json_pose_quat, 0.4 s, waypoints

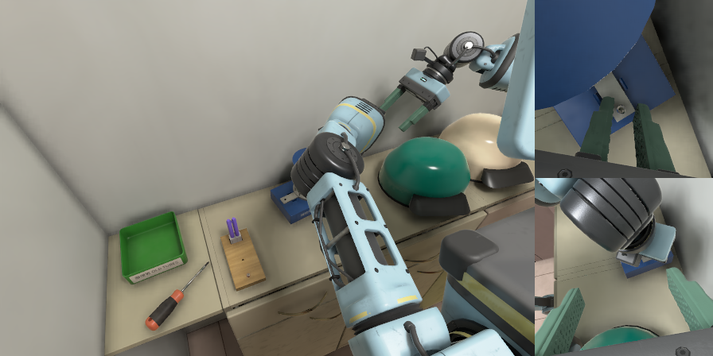R 561 -106 253, 0 72 -70, 100 0 0, 80. L 603 28 77, 18 25 -95, 82 -57 0, 20. Base. Camera 56 400 690, 68 -20 -71, -34 -94 -6
{"right": {"position": [0.561, -0.106, 0.253], "rotation": [0.274, -0.651, -0.651, -0.277], "gripper": 0.080}, "left": {"position": [0.603, 0.028, 0.077], "rotation": [0.070, -0.874, -0.461, -0.138], "gripper": 0.020}, "base": [0.000, 0.000, 0.000]}

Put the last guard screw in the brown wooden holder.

{"left": {"position": [0.602, 0.029, 0.062], "rotation": [0.070, -0.875, -0.459, -0.138]}}
